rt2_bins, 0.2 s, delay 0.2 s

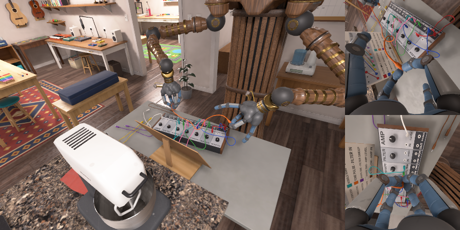R 554 -302 214, -1 9 -100, -84 53 6, 4, tips 0 -11 178, 12 0 178, 0 13 178, -12 0 178. L 590 102 246, 10 -67 -74, -99 -6 -9, 3, tips 0 12 163, 115 0 177, 0 -11 163, -115 0 177. Base. Camera 1343 325 879, -62 -51 -59, -58 81 -9

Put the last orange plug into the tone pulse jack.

0 127 127 101 123 128 139 255 128 128 128 128 128 128 128 128 128 128 128 128 123 114 143 113 134 134 255 128 128 128 128 128 128 128 128 128 128 128 128 128 128 128
